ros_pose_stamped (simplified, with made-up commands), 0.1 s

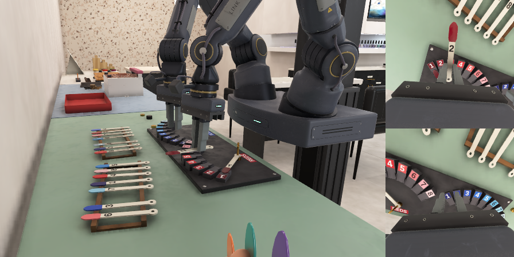R 426 -22 88, -1 0 -100, 44 -90 -1, 24. L 433 192 91, 8 2 -100, 29 -96 0, 12. Base. Camera 701 832 330, -35 -90 -27, -93 36 1
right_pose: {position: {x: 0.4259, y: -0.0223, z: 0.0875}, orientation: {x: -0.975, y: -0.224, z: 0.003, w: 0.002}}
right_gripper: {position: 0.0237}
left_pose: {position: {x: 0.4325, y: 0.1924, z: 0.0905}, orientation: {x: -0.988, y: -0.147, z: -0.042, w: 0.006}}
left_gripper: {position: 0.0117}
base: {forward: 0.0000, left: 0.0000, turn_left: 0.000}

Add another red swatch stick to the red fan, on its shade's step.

right_pose: {position: {x: 0.4548, y: -0.0684, z: 0.0869}, orientation: {x: -0.983, y: -0.181, z: -0.001, w: 0.000}}
left_pose: {position: {x: 0.3792, y: 0.1748, z: 0.0899}, orientation: {x: -0.976, y: -0.211, z: -0.049, w: 0.014}}
left_gripper: {position: 0.0000}
base: {forward: 0.0000, left: -0.0001, turn_left: 0.000}
